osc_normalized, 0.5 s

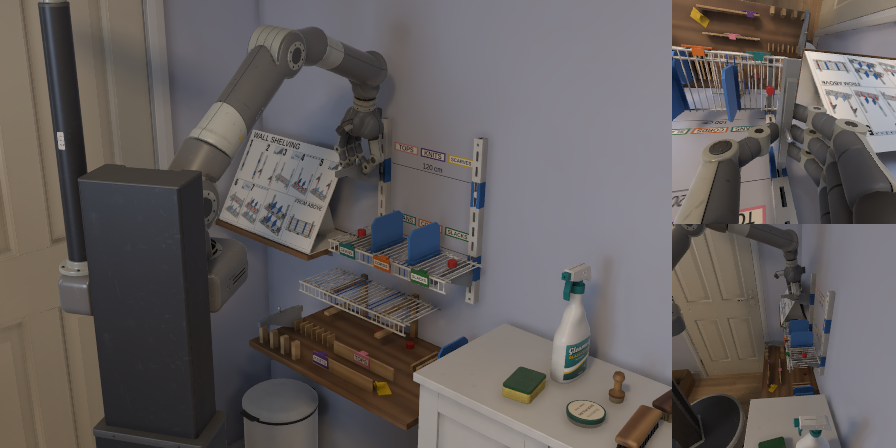R 760 -193 510, 22 10 -97, 47 86 20, 8, tips 0 -17 175, 30 15 177, 0 14 177, -30 14 178. Base. Camera -1366 -697 1131, 91 25 -34, 26 -97 0

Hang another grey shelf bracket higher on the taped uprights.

[0.082, -0.049, -0.009, 0.000, 0.000, 0.000, 1.00, 0.000, 0.000, 0.000, 0.000, 0.000, 0.000, 0.000, 0.000, 0.000, 0.000, 0.000, 0.000, 0.000, 0.000, 0.000]
